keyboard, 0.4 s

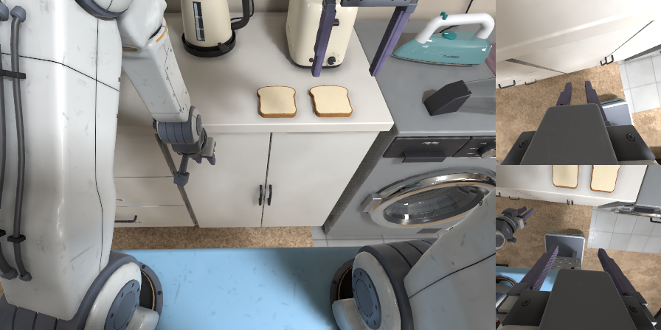R 152 262 359, 0 100 0, 100 0 1, 80. L -111 585 410, 4 94 35, 99 1 -14, 25. Camera 968, 0 83 56, 100 0 0

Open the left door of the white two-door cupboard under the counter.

L> d51 f81 w15 i10 e1 l1
